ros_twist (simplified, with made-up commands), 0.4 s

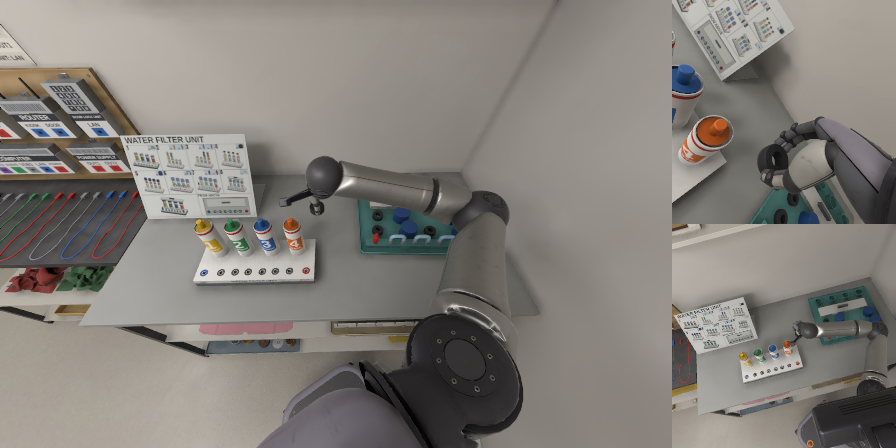R 504 -209 224, -1 0 -100, 95 -31 -1, 33, tips 12 16 105, 21 61 106, 5 62 105, -8 36 47. Base. Head -31 52. Camera 115 -41 674, 53 -32 -79, -51 -86 0

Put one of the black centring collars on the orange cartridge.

twist: {linear: {x: 0.034, y: 0.130, z: -0.011}, angular: {x: 0.02, y: 0.00, z: 0.08}}
gripper: {position: 0.018}
thumb: {thumb_x: 0.000, thumb_y: 0.000, thumb_z: 0.000}
index: {index_x: 0.000, index_y: 0.000, index_z: 0.000}
middle: {middle_x: 0.000, middle_y: 0.000, middle_z: 0.000}
ring: {ring_x: 0.000, ring_y: 0.000, ring_z: 0.000}
cmd_vel: {linear: {x: 0.000, y: 0.000}, angular: {z: 0.000}}
head: {pan: 0.00, tilt: 0.00}
